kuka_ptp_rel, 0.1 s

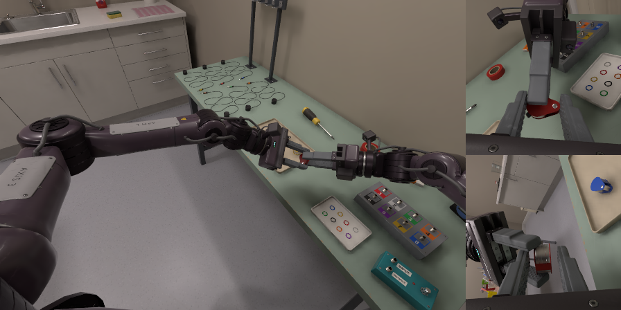R joints 55 52 -61 87 -41 35 -64, 571 -90 128, 16 94 -31, 29 -34 -89, 32. L joints 77 37 -92 92 -20 18 -139, 564 -75 135, 17 -90 -40, -90 2 -43, 37. Torso joints 660. Camera 134 19 571, 66 17 -73, 24 -97 0

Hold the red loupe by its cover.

R: PTP_REL {A1 0.01, A2 -0.03, A3 -0.01, A4 -0.05, A5 -0.03, A6 0.03, A7 0.04}
R: GRIP(24.6)
L: GRIP(31.7)
